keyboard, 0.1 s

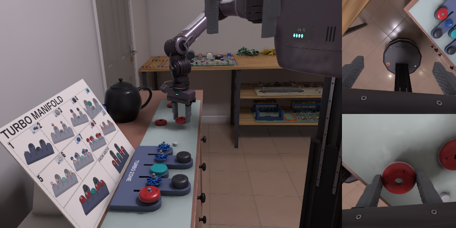R 23 430 1081, -1 100 0, -75 0 66, 53. L 105 39 480, 0 100 0, -56 0 83, 110. Camera 475, -2 35 93, 100 5 0

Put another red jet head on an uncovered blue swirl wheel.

R> a2 r16 s13 x5 L> d1
